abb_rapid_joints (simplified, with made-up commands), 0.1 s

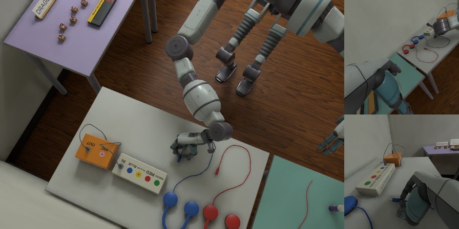R joints 109 3 -79 70 21 -106 150, 940 98 782, 58 9 -81, 16 -99 0, 0, tips 24 43 134, 27 67 136, 9 55 79. L joints 30 68 46 123 77 -99 16, 532 553 1002, 0 0 -100, -100 0 0, 119, tips 21 13 152, 30 -130 154, 6 -130 154. Torso joints 269. Base. Camera 1167 222 2106, -26 -20 -94, -61 79 0
T_ROB_R: MoveAbsJ [109.2,2.6,-79.0,69.9,21.5,-105.8,149.9], v10, fine, tool0;
T_ROB_R: g_MoveTo 0.0;
T_ROB_R: Set_thumb [24.3,43.0,133.6];
T_ROB_R: Set_index [27.4,67.5,136.0];
T_ROB_R: Set_middle [8.8,55.1,79.1];
T_ROB_L: MoveAbsJ [30.1,67.9,46.0,123.1,76.8,-98.8,16.4], v10, fine, tool0;
T_ROB_L: g_MoveTo 119.0;
T_ROB_L: Set_thumb [21.4,13.5,151.9];
T_ROB_L: Set_index [29.9,-129.6,153.6];
T_ROB_L: Set_middle [5.8,-130.1,154.5];
Set_torso [268.7];
Set_base [0.0,0.0,0.0];

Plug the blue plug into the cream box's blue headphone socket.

T_ROB_R: MoveAbsJ [110.3,3.4,-79.3,70.7,23.2,-105.0,147.9], v50, fine, tool0;
T_ROB_R: Set_thumb [24.8,48.9,131.2];
T_ROB_R: Set_index [28.4,61.7,132.8];
T_ROB_R: Set_middle [8.8,55.1,79.0];
T_ROB_L: MoveAbsJ [30.1,67.9,46.1,123.1,76.8,-98.8,16.4], v10, fine, tool0;
Set_base [0.1,-0.1,0.0];
